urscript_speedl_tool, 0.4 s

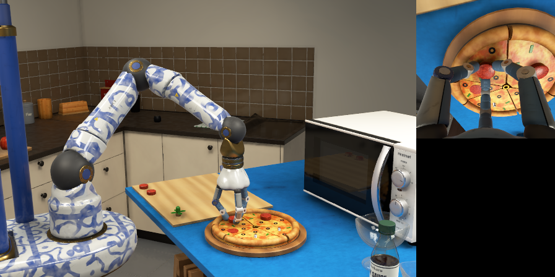R 62 538 1345, 1 100 1, 97 -1 -26, 26, tips 0 -20 146, 19 10 146, -18 10 146. Base. Camera 579, 0 22 97, 100 2 0

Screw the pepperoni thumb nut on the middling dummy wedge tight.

speedl(in_tool([0.001, 0.000, 0.000, -0.01, 0.01, 2.07]), a=5)
rq_move(235)
set_thumb([0.000, 0.000, 0.000])
set_index([0.000, 0.000, 0.000])
set_middle([0.000, 0.000, 0.000])
set_base([0.000, 0.000, 0.000])
